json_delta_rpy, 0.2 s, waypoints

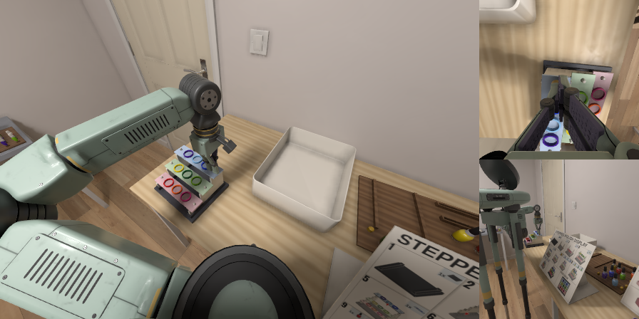R 573 106 949, 2 0 -100, -87 49 -1, 0. Base. Camera 235 4 1348, 69 3 -73, 5 -100 0

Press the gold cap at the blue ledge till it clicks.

{"arm": {"position": {"x": 0.0, "y": 0.0, "z": -16.0}, "rotation": {"roll": 0.0, "pitch": 0.3, "yaw": 0.0}}, "base": {"forward": -0.1, "left": 0.0, "turn_left": 0.0}}
